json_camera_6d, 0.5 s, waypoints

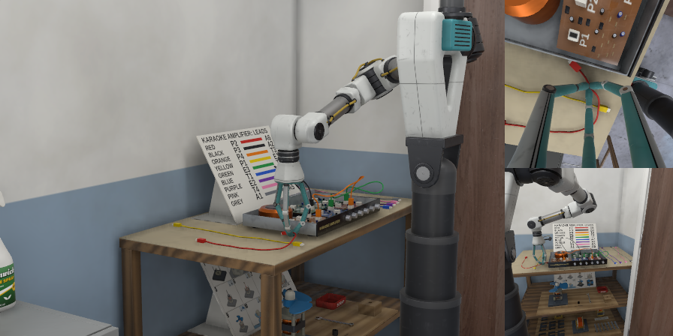R 107 179 2081, 4 98 21, 67 13 -73, 0, tips 0 -5 199, 5 4 200, -4 3 200. Base. Camera 1345, 0 -99 -15
{"arm": {"position": [0.107, 0.179, 2.081], "rotation": [0.738, -0.168, 0.654, 0.674, 0.125, -0.728], "gripper": 0.000, "thumb": [0.000, -0.005, 0.199], "index": [0.005, 0.004, 0.200], "middle": [-0.004, 0.003, 0.200]}, "base": [0.000, 0.000, 0.000]}

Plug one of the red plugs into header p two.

{"arm": {"position": [0.091, 0.166, 2.075], "rotation": [0.505, -0.166, 0.847, 0.863, 0.077, -0.500], "gripper": 0.008, "thumb": [0.000, 0.006, 0.195], "index": [-0.010, -0.005, 0.193], "middle": [0.012, -0.006, 0.193]}, "base": [0.000, 0.000, 0.000]}
